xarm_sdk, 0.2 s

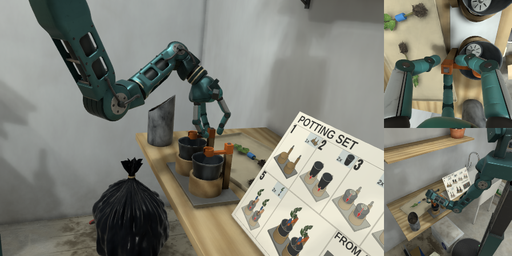R 542 -51 1017, 11 -22 -97, -52 82 -24, 31, tips 0 -24 152, 21 12 152, -20 12 152. Base. Camera -228 -717 1367, 68 66 -32, 71 -70 7
arm.set_servo_cartesian([541.9, -50.8, 1016.8, -165.8, -1.5, -147.6])
arm.set_gripper_position(177)
arm.move_thumb(0.0, -24.1, 152.2)
arm.move_index(20.5, 11.8, 151.9)
arm.move_middle(-20.3, 11.7, 151.8)
base.move(0.0, 0.0, 0.0)

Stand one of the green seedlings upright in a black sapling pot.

arm.set_servo_cartesian([542.5, -50.5, 1023.3, -166.0, -0.9, -147.9])
arm.set_gripper_position(191)
arm.move_thumb(0.0, -25.8, 152.2)
arm.move_index(22.6, 12.9, 152.1)
arm.move_middle(-21.9, 13.0, 151.8)
